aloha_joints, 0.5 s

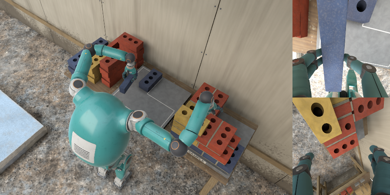R joints 101 134 -60 105 -78 97 -155, 309 -595 466, 26 -26 -93, 85 -39 35, 126, tips 0 -75 146, 12 74 147, -12 74 147. L joints 108 52 -75 106 -82 88 -9, 453 76 247, 0 0 -100, 5 -100 0, 40, tips 0 11 147, 12 -46 146, -12 -46 147. Torso joints 435. Base. Camera -587 -616 1704, 53 28 -80, 51 -86 4
[1.884, 0.909, -1.316, 1.853, -1.438, 1.533, -0.163, 0.32, 0.000, 0.011, 0.147, 0.012, -0.046, 0.146, -0.012, -0.046, 0.147, 1.768, 2.336, -1.042, 1.830, -1.369, 1.698, -2.704, 1.00, 0.000, -0.075, 0.146, 0.012, 0.074, 0.147, -0.012, 0.074, 0.147, 0.435, 0.000, 0.000, 0.000]

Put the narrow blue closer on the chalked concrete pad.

[1.810, 0.793, -1.386, 1.857, -1.561, 1.449, -0.236, 0.20, 0.000, -0.014, 0.133, 0.012, -0.024, 0.144, -0.012, -0.025, 0.144, 1.770, 2.340, -1.041, 1.830, -1.367, 1.699, -2.706, 1.00, 0.000, -0.075, 0.146, 0.012, 0.074, 0.147, -0.012, 0.074, 0.147, 0.435, 0.000, 0.000, 0.000]
